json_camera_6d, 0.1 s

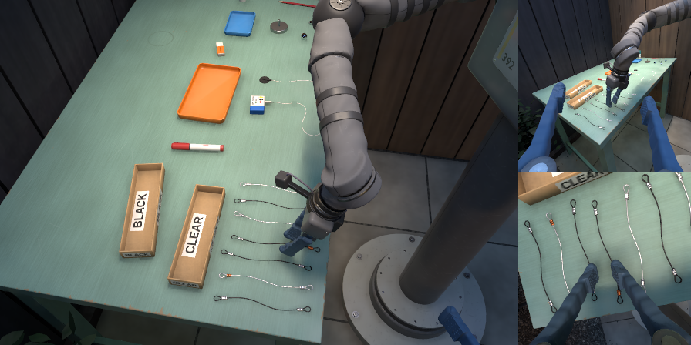R 67 148 890, -35 55 76, 27 -72 64, 22. L 216 222 566, -52 -62 58, 82 -19 53, 124. Camera 830, -1 -61 -79
{"right": {"position": [0.067, 0.148, 0.890], "rotation": [-0.897, -0.431, -0.099, 0.273, -0.716, 0.642], "gripper": 0.022}, "left": {"position": [0.216, 0.222, 0.566], "rotation": [0.222, -0.757, -0.615, 0.823, -0.194, 0.535], "gripper": 0.124}}

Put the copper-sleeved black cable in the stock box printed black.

{"right": {"position": [0.066, 0.158, 0.901], "rotation": [-0.900, -0.428, -0.082, 0.264, -0.685, 0.679], "gripper": 0.022}, "left": {"position": [0.216, 0.222, 0.566], "rotation": [0.222, -0.757, -0.615, 0.823, -0.193, 0.535], "gripper": 0.124}}
